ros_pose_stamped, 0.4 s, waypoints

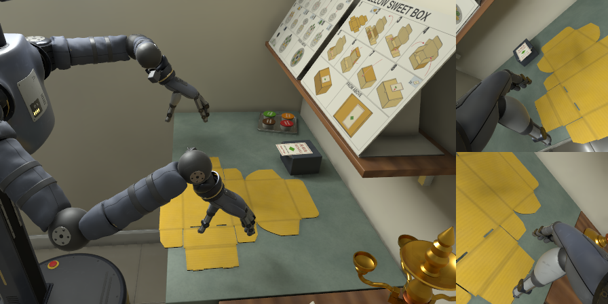R 628 -327 89, -13 -3 -99, 97 18 -14, 96, tips 15 -12 123, 21 106 124, 4 106 125, -13 107 122, -28 104 102. L 544 33 218, 0 0 -100, -100 0 0, 96, tips 15 12 123, 21 -106 124, 4 -106 125, -13 -107 122, -28 -104 102. Base. Camera 534 -965 717, 12 84 -53, 99 -12 4
right_pose: {position: {x: 0.6277, y: -0.3266, z: 0.0887}, orientation: {x: -0.638, y: -0.767, z: 0.053, w: 0.043}}
right_gripper: {position: 0.0960}
right_thumb: {thumb_x: 0.0150, thumb_y: -0.0121, thumb_z: 0.1231}
right_index: {index_x: 0.0211, index_y: 0.1057, index_z: 0.1242}
right_middle: {middle_x: 0.0040, middle_y: 0.1063, middle_z: 0.1253}
right_ring: {ring_x: -0.0125, ring_y: 0.1067, ring_z: 0.1216}
right_little: {little_x: -0.0282, little_y: 0.1044, little_z: 0.1022}
left_pose: {position: {x: 0.5442, y: 0.0329, z: 0.2177}, orientation: {x: 0.706, y: -0.708, z: 0.000, w: 0.001}}
left_gripper: {position: 0.0960}
left_thumb: {thumb_x: 0.0151, thumb_y: 0.0120, thumb_z: 0.1231}
left_index: {index_x: 0.0211, index_y: -0.1057, index_z: 0.1242}
left_middle: {middle_x: 0.0040, middle_y: -0.1062, middle_z: 0.1253}
left_ring: {ring_x: -0.0125, ring_y: -0.1069, ring_z: 0.1216}
left_little: {little_x: -0.0281, little_y: -0.1044, little_z: 0.1022}
base: {forward: 0.0000, left: 0.0000, turn_left: 0.000}

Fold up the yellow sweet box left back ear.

right_pose: {position: {x: 0.6272, y: -0.3268, z: 0.0704}, orientation: {x: -0.638, y: -0.767, z: 0.054, w: 0.043}}
left_pose: {position: {x: 0.5725, y: 0.0508, z: 0.1579}, orientation: {x: 0.687, y: -0.726, z: -0.019, w: 0.017}}
